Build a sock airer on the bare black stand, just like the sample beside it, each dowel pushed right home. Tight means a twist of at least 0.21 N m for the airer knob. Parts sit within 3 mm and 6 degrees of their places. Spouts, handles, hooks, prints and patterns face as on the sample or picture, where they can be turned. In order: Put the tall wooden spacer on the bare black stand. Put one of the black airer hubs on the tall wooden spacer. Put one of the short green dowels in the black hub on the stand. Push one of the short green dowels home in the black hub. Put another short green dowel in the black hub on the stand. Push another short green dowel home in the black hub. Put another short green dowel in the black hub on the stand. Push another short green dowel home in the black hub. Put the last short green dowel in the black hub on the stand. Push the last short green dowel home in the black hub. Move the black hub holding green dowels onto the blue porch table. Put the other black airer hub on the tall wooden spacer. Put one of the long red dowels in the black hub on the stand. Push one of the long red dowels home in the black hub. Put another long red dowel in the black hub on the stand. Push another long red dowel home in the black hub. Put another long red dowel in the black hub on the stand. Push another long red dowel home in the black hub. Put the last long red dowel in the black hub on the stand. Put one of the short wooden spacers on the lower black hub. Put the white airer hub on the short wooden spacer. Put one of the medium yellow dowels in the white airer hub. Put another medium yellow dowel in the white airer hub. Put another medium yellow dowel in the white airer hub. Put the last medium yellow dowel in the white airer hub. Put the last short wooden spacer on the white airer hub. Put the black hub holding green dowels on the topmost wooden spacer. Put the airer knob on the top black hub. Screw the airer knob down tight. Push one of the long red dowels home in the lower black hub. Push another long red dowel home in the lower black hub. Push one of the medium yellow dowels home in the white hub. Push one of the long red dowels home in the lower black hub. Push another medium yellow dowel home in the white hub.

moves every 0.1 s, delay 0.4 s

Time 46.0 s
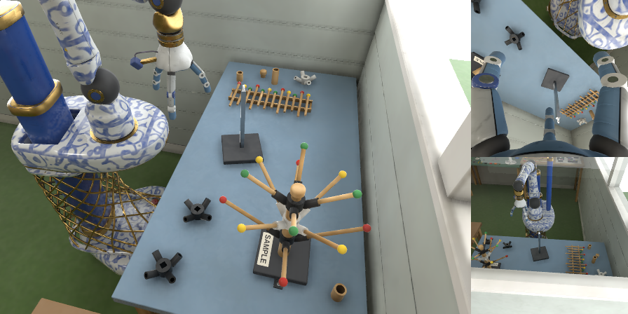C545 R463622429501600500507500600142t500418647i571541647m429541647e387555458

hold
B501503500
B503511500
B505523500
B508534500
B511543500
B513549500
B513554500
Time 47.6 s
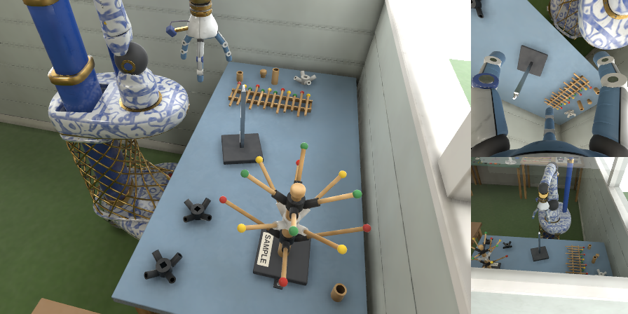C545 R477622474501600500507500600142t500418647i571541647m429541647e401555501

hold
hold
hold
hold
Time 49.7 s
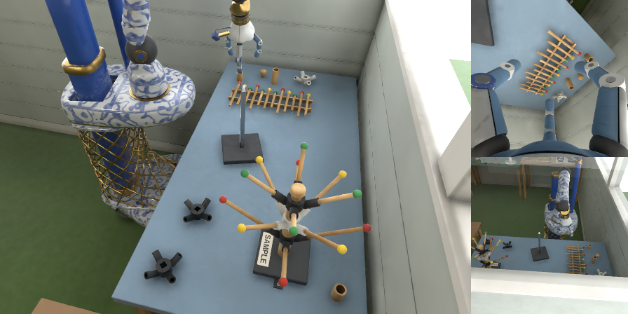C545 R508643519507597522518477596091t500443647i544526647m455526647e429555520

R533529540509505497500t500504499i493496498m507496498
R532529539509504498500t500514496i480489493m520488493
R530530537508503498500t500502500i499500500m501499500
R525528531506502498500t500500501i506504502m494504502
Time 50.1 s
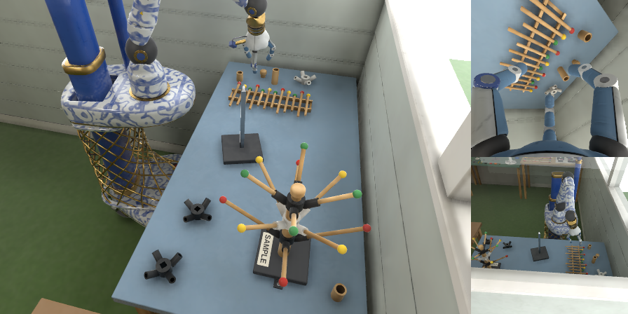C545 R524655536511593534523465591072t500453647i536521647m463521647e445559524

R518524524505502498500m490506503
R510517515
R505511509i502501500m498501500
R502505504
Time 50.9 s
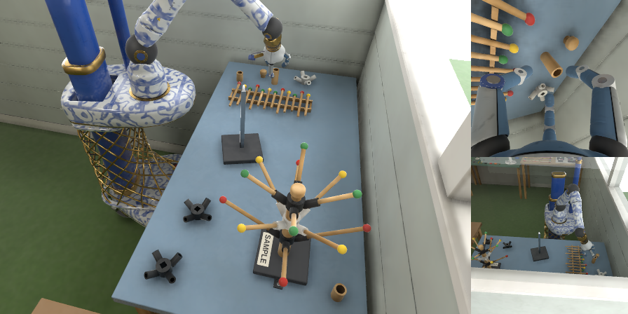C545 R542676560516586548528450582061t500461647i533519647m467519647e468572528

R501504503
R501510507501500500500e506506506
R503518512e511510507
R503522513
R503518510
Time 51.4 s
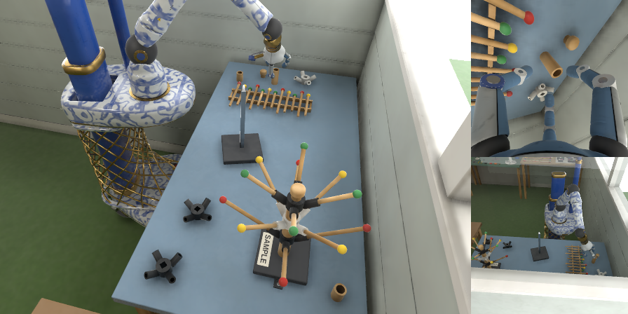C545 R543676561517586548528450582062t500461647i534520647m466519647e468573528

R502512507
R500506503
hold
hold
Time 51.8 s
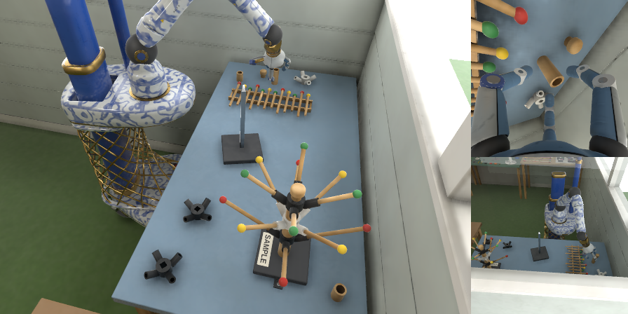C545 R544684566516586548528449581062t500461647i534520647m466520647e472576531

hold
Rt500510500i491494500m509495500
Rt500518500i492495503m508495503
Ri491495503m509495503
Ri491495502m509495502
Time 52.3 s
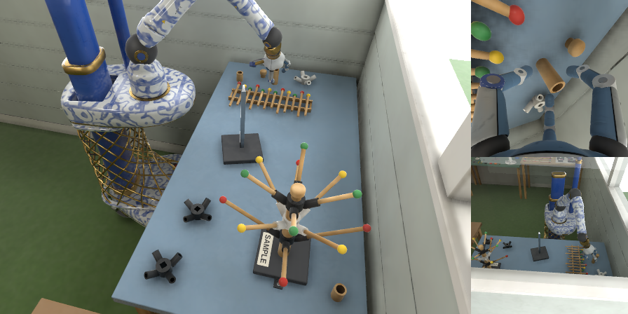C545 R544686567517586548528449581062t500461647i534520647m466520647e474578531

Ri489494500m511494500
Ri487493498m513493498
Ri487492497m513492497
R500500500500500501500i485493496m515493496
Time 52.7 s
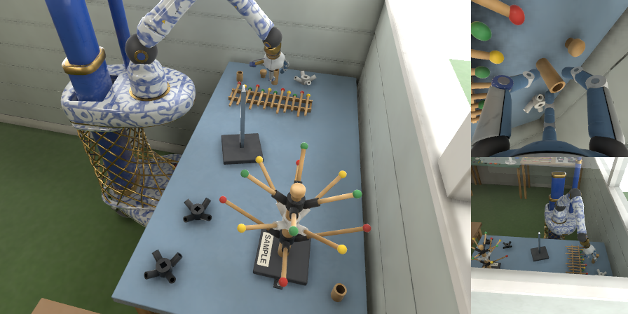C545 R544686567517586548528449581041t500476647i526515649m474515649e474578531

Ri485494496m516495496
Ri485496496m515497496
R500502500500500500500
hold
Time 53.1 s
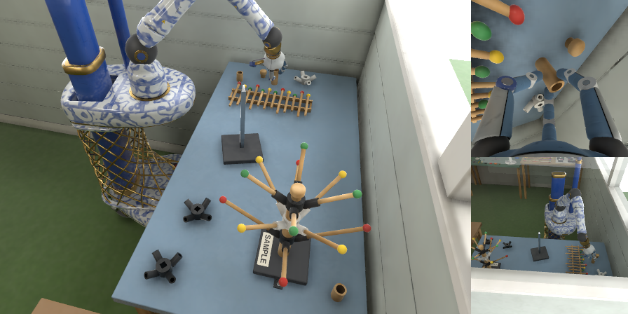C545 R544686567517586549528449581028t500479647i520510650m480509650e474578531

R500501500
R500496500
R500490500
R498478496
R496468488500501500500
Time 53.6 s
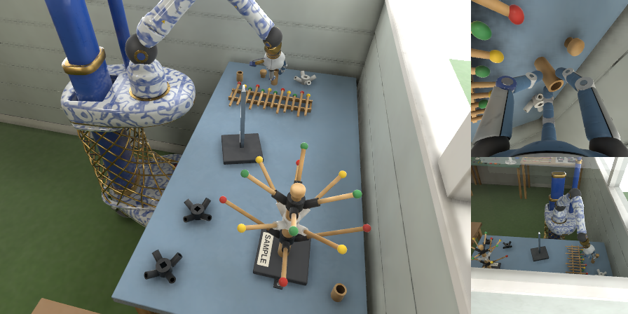C545 R544686567516586549528449581027t500479647i520508651m480508651e474578531

R491464474500502500500
R486464461500503500500
R483465453500503500500
R483467452500503501500
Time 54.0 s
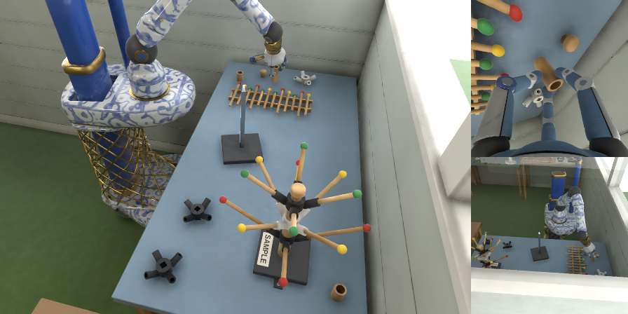C545 R544681567516586549529449581026t500479647i520507652m480507651e471576531

R483468451500503501500
R482469450500503501500
R482469448500503501500
R482470449500503501500
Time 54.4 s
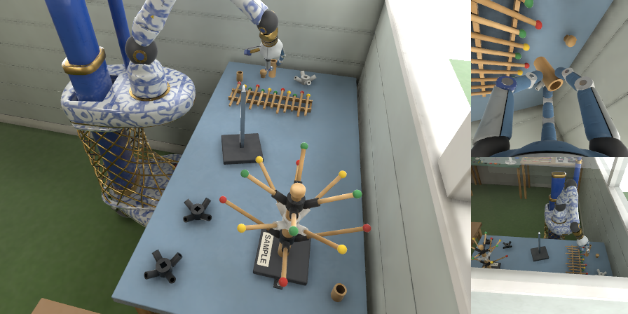C545 R538664549519586548532449580026t500479647i520507652m480507651e460566525

R481470448500503501500
R481471448500503501500
R482471448500504500500
R482471448500504500500
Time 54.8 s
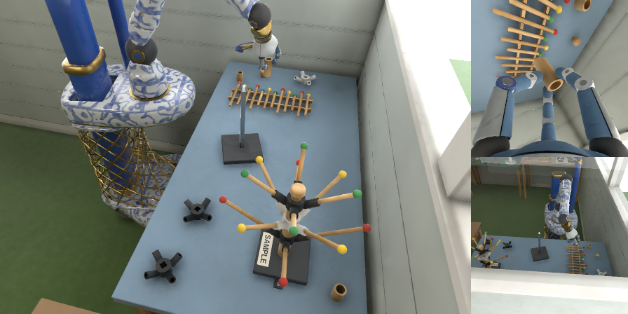C545 R530651527521586547536449578026t500479647i520507652m480507651e449561519

R482470447500503501500
R482471448500503501500
R482473448500503500500e503502491
R481473448500503500500
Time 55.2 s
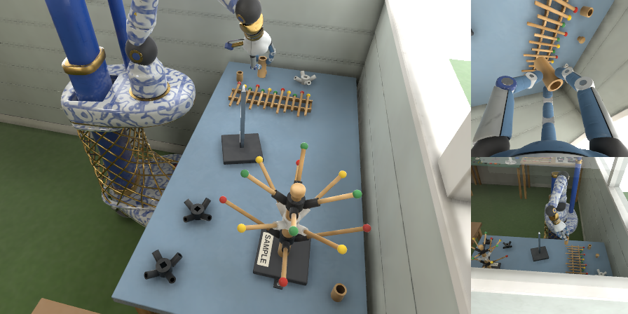C545 R522638505524586546540449576026t500479647i520507652m480507651e441558514

R482474449500503501500
R482475449500504501500
R485480455500503500500
R488486464500502500500
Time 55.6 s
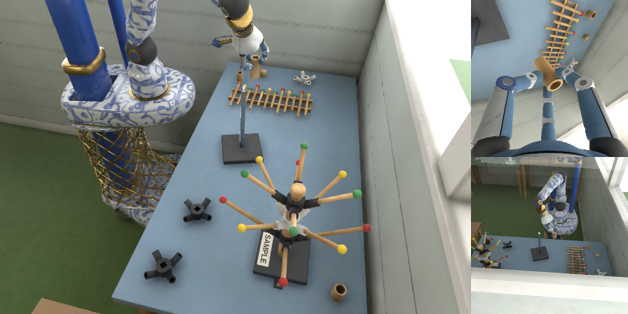C545 R514626483526586544544449574026t500479647i520507652m480507651e439558510

R492494475500502500500
R495500485
R498501494
R499500498
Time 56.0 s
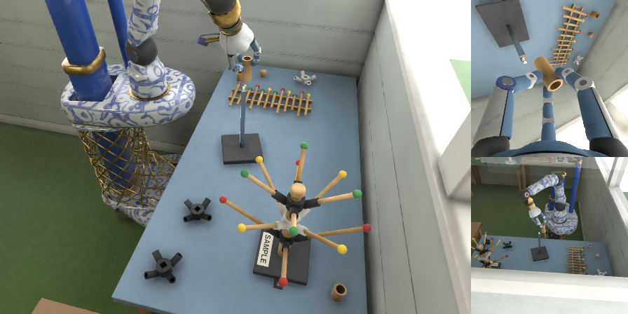C545 R507616462527586543548449572026t500479647i520507652m480507651e443561503

hold
R500500500
hold
hold
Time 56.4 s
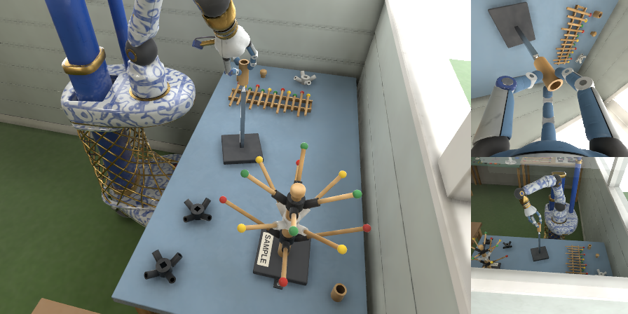C545 R505615457528586543549449571026t500479647i520507652m480507651e445562499

R501505501
R501510501499500500500
R501513501
R501513501
R501512500
R500512500
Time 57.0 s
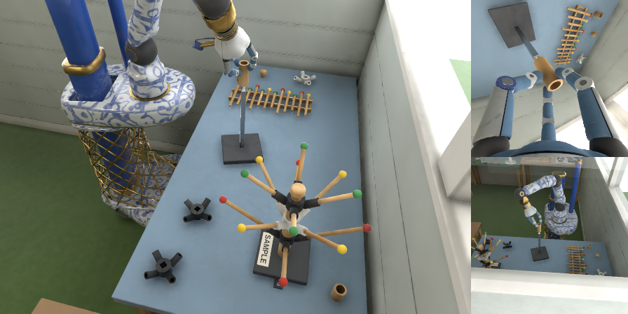C545 R505616457528586543549449571026t500479647i520507652m480507651e445562499

R499516500
R499523500
R500530500
R500535500
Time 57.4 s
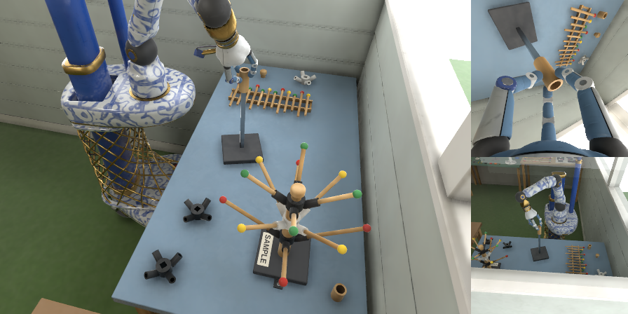C545 R506622457528586542549449571026t500479647i520507652m480507651e445562499

R500537500
R500537500e511506497
R499537500
R499537501
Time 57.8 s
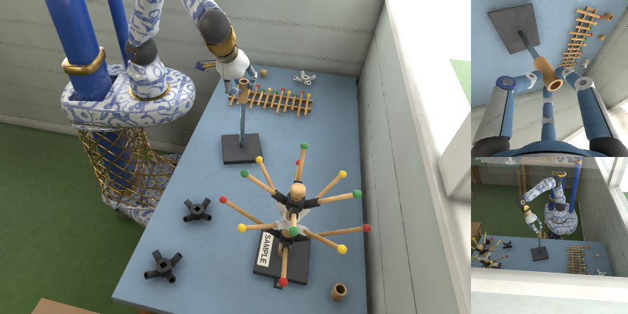C545 R506631457528586542549449571026t500479647i520507652m480507651e446563499

R500537501
R500538500
R500538500
R499537500
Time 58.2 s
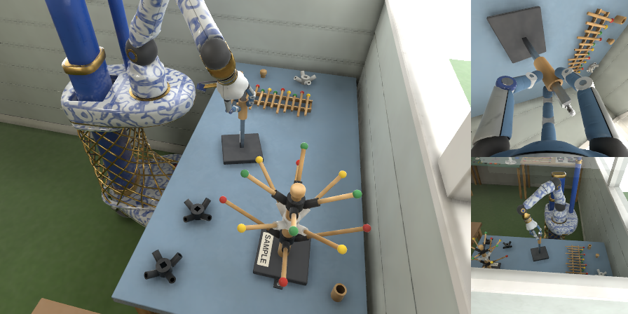C545 R506650457528586542549449571026t500479647i520507651m480507651e451566497

R499534500
R499532501
R500524501e511510495
R499516500
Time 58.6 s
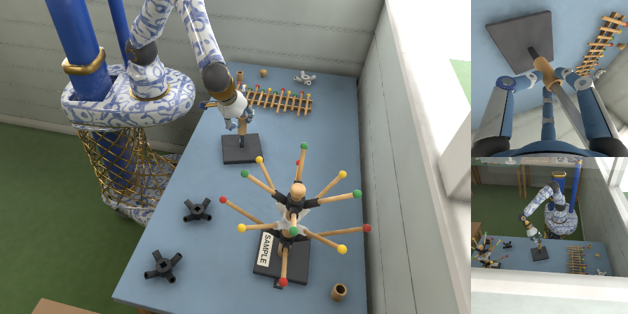C545 R506666457528586542549449571026t500479647i520507651m480507651e455570493

R500510500
R500506500
R500503501
hold
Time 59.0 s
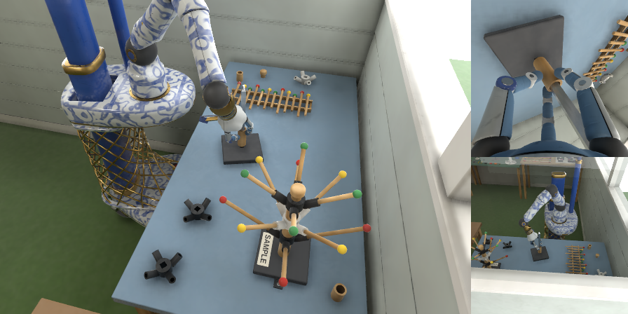C545 R506679457528586542549449571026t500479647i519506651m480507651e460574489

hold
Ri510507500m490507500
Ri508506499m492506499
R500500500i508507498m492507498
Ri509507498m492507498
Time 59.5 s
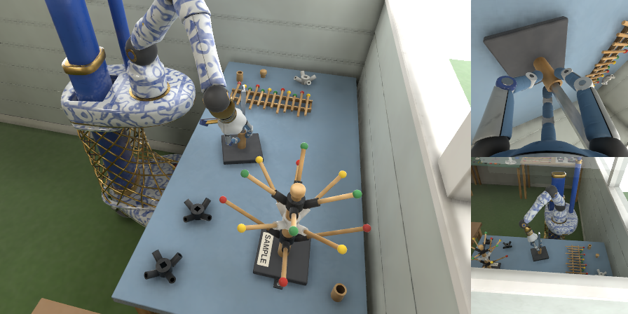C545 R506681457528586542549449571026t500479647i519506651m479507651e461576488

Ri509507498m493506498
Ri506505498m495505498
Ri503503498
Ri501502499m499502499
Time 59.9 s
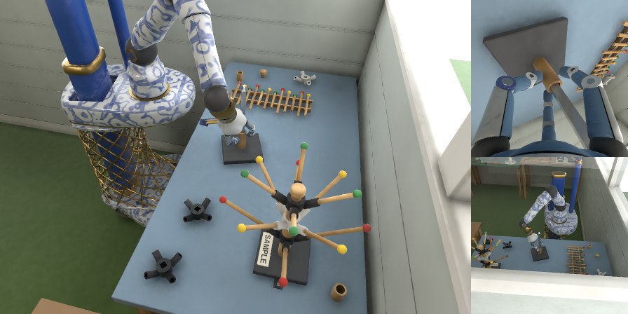C545 R506681457528586542549449571038t500479647i527513650m472513650e462576488

Rm499501499
hold
Rm500500499
hold
R500499500
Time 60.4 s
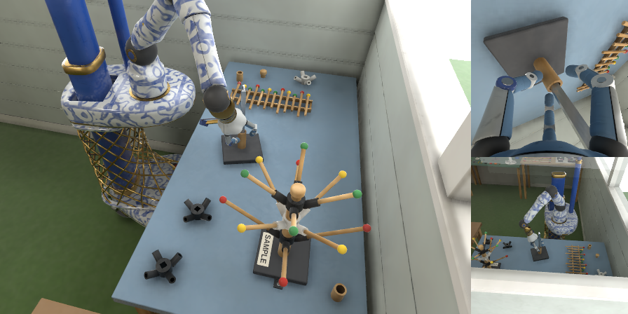C545 R506681457528586542549449571050t500479647i534519647m466520647e462576488

R498495498i500500499
R496490495
R494481490
R491475485500501500500
R484476477499505501500
R479482468499509502500
R474488460499514503500
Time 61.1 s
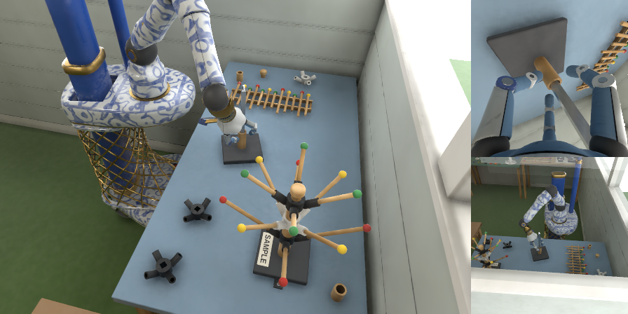C545 R505679456528586542549450571050t500479647i534519647m466519647e461575488

R470493455498518504500
R468496452497519504500e495505485
R467498450498520503500e496508483
R468500451498521502500e494510480
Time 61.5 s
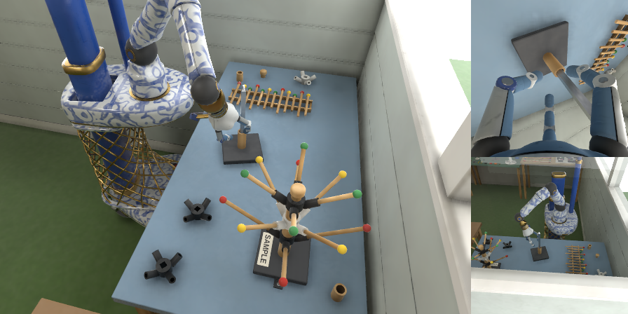C545 R500670448529587539553451569050t500479647i534519646m466519647e456573487

R467503450498521501500e493512478
R468508451498521500500
R469514452498520500500
R472520457499518500500
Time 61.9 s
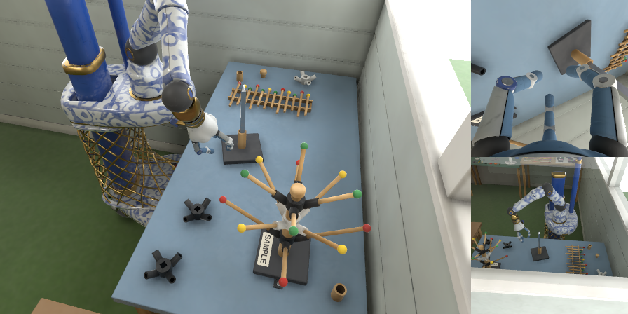C545 R485667425535590528574456551050t500479647i534519646m466519647e453575480

R477525462499516499500
R483527470499513499500
R489525478499510499500
R495520487499506499500
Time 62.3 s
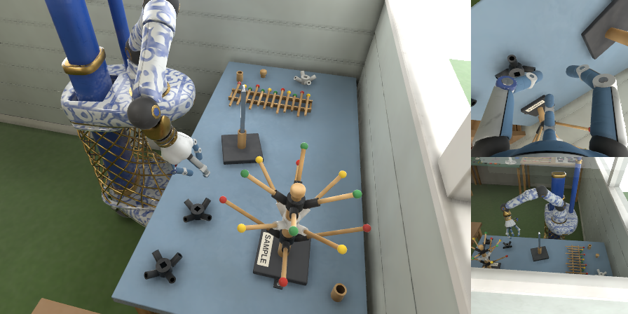C545 R471671404540590514586457527050t500479647i534519646m466519647e450582469

R498514493499504500500
hold
R501501500
hold
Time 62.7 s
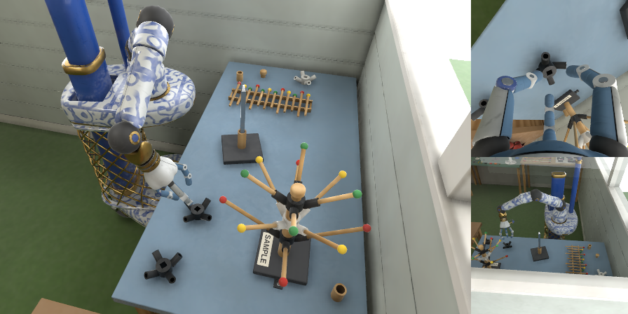C545 R464681390543590506589456510050t500479647i534519646m466519647e446591459

hold
hold
R502503500
R505507500500500499500
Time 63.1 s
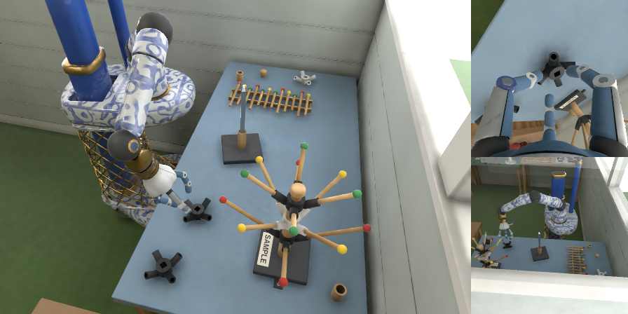C545 R463685388544590504590456507050t500479647i534519646m466519647e446593457

R509513500e506508497
R511517500500500499500e507510497
R511519501e506510497
R509517501499500499500e505509497
R506513501
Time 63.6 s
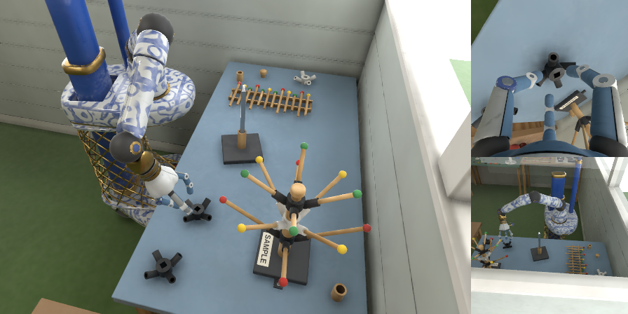C545 R465687388544590504589455507050t500479647i534519646m466519647e447593457

R504508500
hold
hold
hold
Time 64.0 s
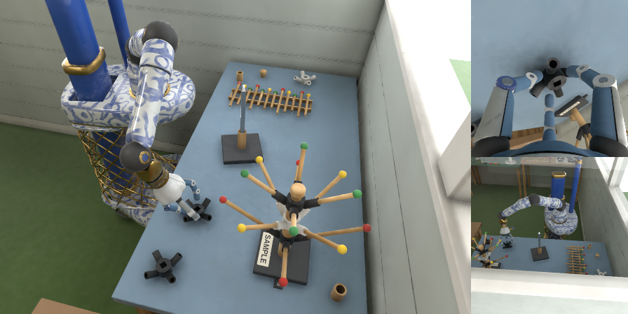C545 R469695388545589504589454507050t500479647i534519646m466519647e449598456

Ri490494502m510494502
Ri491495503m509495503
Ri491495503m509495503
Ri491495501m510494501
Ri491495502m509495502
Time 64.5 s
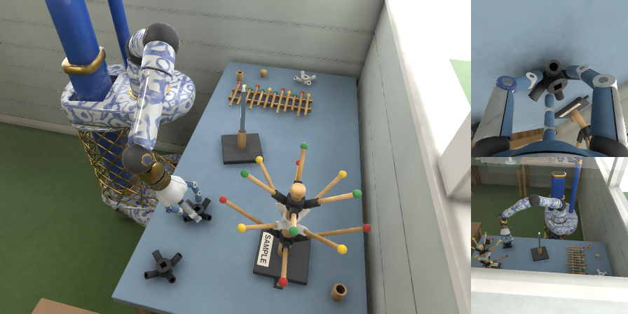C545 R470696388545589504589454507050t500479647i534519646m466519647e450599455

Ri491496501m510495501
Ri488496500m514494499
Ri485495498m514495497
Ri485495497
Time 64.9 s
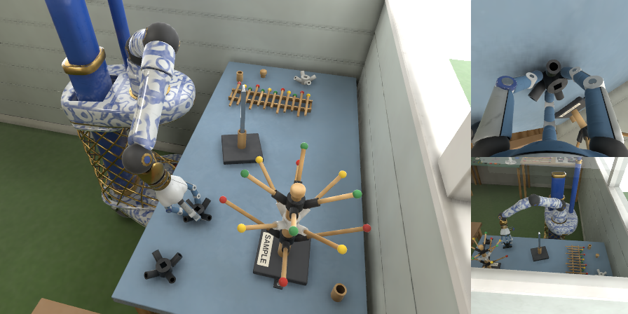C545 R470696388545589504589454507039t500479647i526515650m473515650e450599455

hold
hold
hold
R500497500
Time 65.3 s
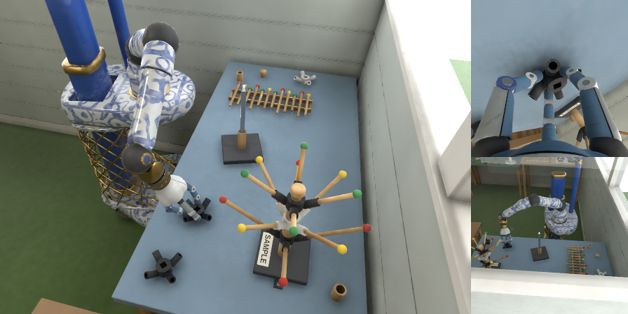C545 R470695388546589503589454507036t500479647i525513654m474513654e450598455

R501491501
R502479503500499501500
R504468507500497501500
R509461517500494501500
R514458526500491501500
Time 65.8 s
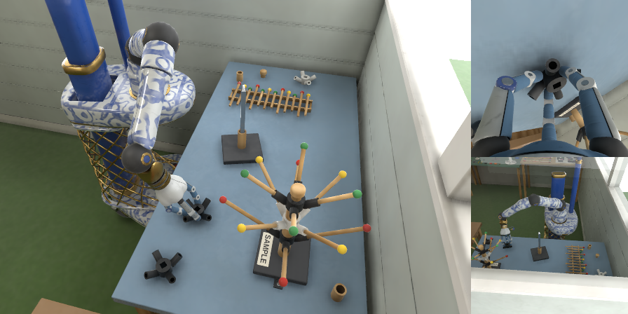C545 R470695388546589504589454507036t500479647i525513654m474512654e450598455

R517456533500489501500
R519457536500487501500
R520458538500486501500e503474533
R521459540500486501500
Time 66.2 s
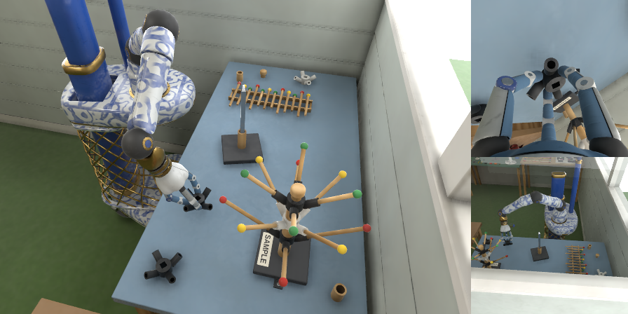C545 R472683392544590505589456512035t500479647i525511654m474511653e450590461

R521459541501486501500
R521460540501486501500
R522460540501485500500
R522460540501485499500
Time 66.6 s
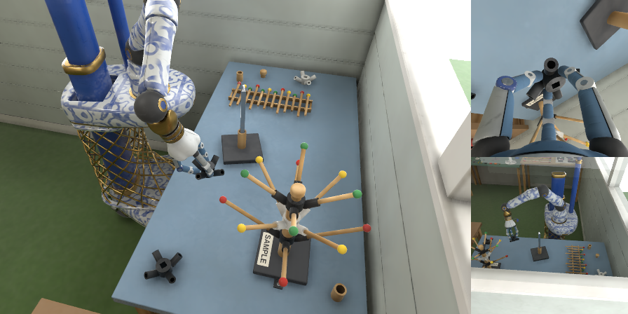C545 R479665407541590512586457528035t500479647i525511654m474511653e451577475

R522460540501485499500
R522462540501486499500
R522465540502486499500
R521468539502486499500
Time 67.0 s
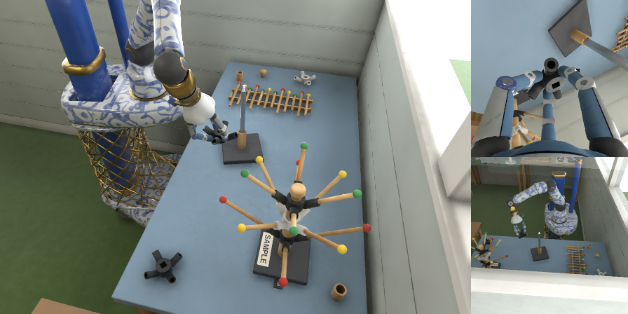C545 R488648425537591520579458545035t500479647i525511654m474511653e448568489

R519476535501488499500
R516485528501491499500
R511494519502494499500
R507500512501497499500
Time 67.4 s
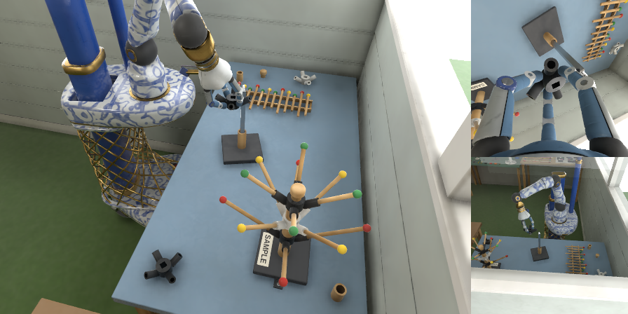C545 R497631442533590528567457560035t500479647i525511654m474511653e444562498

hold
hold
R500500500501499500500
hold
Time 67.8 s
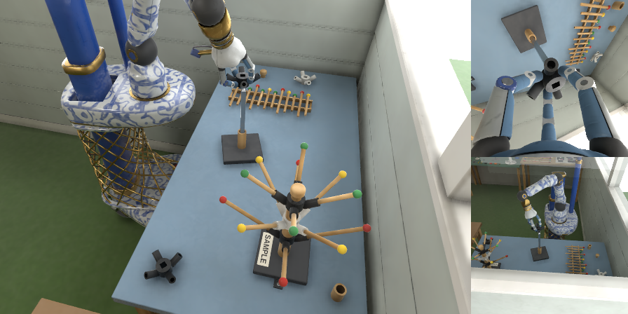C545 R504624455530590533558456568035t500479647i525511654m474511653e442561503

R500500500500500500500
hold
hold
R500504500501500500500
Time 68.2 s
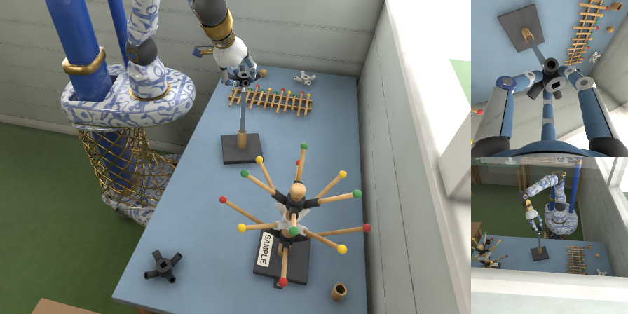C545 R504624456530589534557455569035t500479647i525511654m474511653e442560503

R500509501
R500513500501499500500
R500514501
R500512500
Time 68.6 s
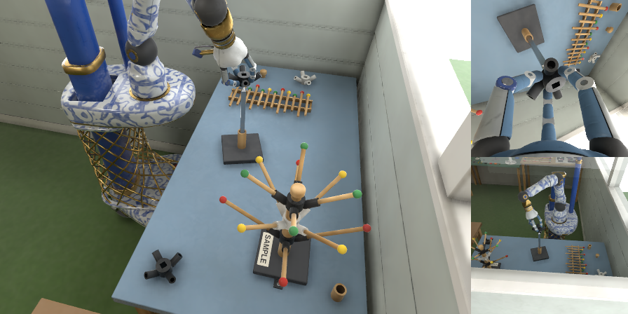C545 R504625456530589534557455569035t500479647i525511654m474511653e442560503

R500511500e505501501
R499515500
R500521500
R500529500
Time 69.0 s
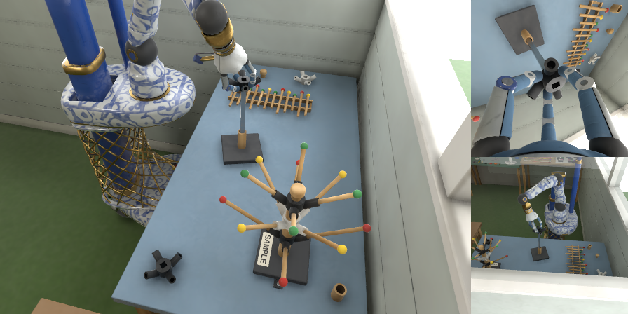C545 R505630456529589536556454569035t500479647i525511654m474511653e444561502

R500534500
R500537500
R500537500
R500536500
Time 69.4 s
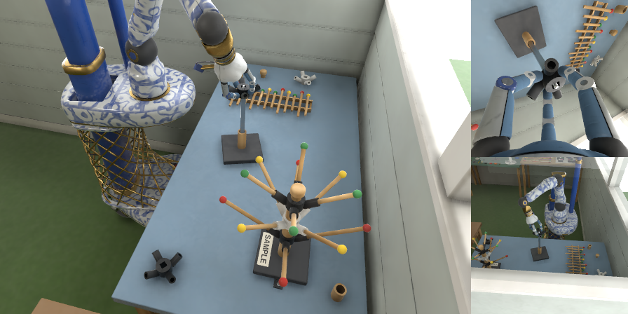C545 R504637456529589536556454569035t500479647i525511654m474511653e446562502

R500536500
R499535500
R500531501e514510494
R500523501
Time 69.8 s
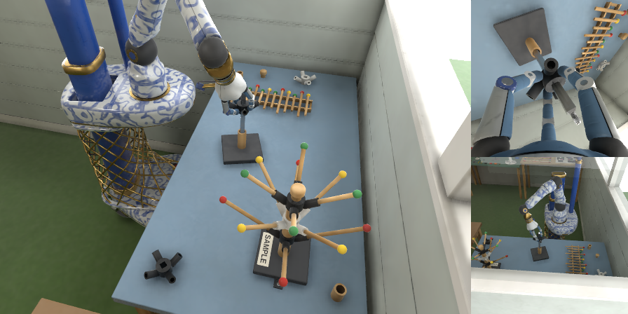C545 R505652456529589536556454569035t500479647i525511654m474511653e450564499

R500515500
R499509500
R500506500
hold
